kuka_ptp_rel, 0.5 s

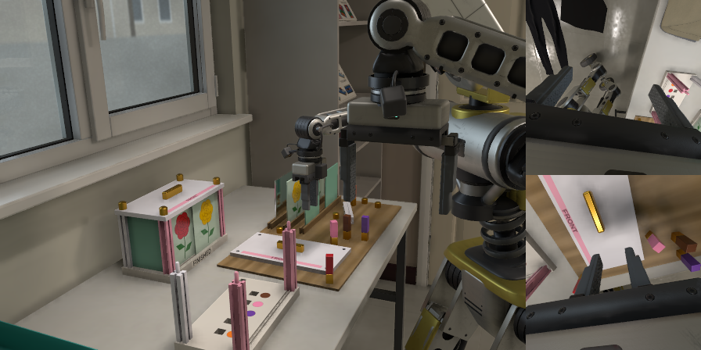R joints 99 110 -105 132 -95 86 70, 246 -411 155, 2 4 -100, -74 -67 -4, 34. L joints 134 59 -103 100 -63 111 -92, 380 300 414, 0 0 -100, 71 -71 0, 110. Torso joints 403. Base. Camera 686 859 626, -23 -93 -28, -97 25 -4

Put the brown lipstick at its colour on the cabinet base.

R: PTP_REL {A1 -5.45, A2 17.08, A3 -0.51, A4 -5.86, A5 5.03, A6 3.35, A7 -21.23}
L: PTP_REL {A1 0.20, A2 -0.34, A3 0.11, A4 -0.57, A5 0.19, A6 0.36, A7 -0.12}
SET_torso({t1 -3.3})
